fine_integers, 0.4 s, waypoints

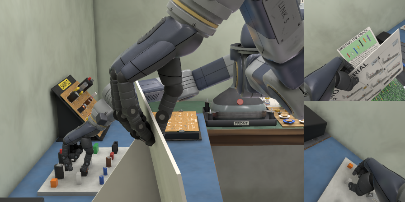R 592 129 65, 5 1 -100, 97 25 5, 12, tips 15 27 124, 15 66 125, 6 43 74, -10 40 66, -21 40 59. L 170 716 377, -3 -10 -99, -97 -24 5, 0, tips 15 -39 123, 21 -52 125, 3 -49 123, -12 -47 121, -28 -50 109. Base. Camera 7 1209 531, 30 -93 -22, -95 -30 -3
59178,12895,6535,19070,24565,643,1230,1460,2747,12410,1550,6614,12508,583,4340,7402,-1015,4002,6563,-2128,3955,5912,17024,71565,37666,23953,-18785,529,0,1489,-3932,12341,2053,-5190,12458,309,-4928,12337,-1249,-4710,12098,-2787,-4970,10940,0,0,0

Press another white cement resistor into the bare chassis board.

59215,12810,6651,19069,24567,644,1223,1471,2726,12413,1502,6583,12498,570,4328,7399,-1022,4001,6574,-2097,3959,5917,17025,71543,37748,23961,-18783,526,0,1695,-7287,10532,1908,-2813,11077,460,-4534,12134,-1146,-4271,11865,-2779,-4968,10941,-6,-22,-1
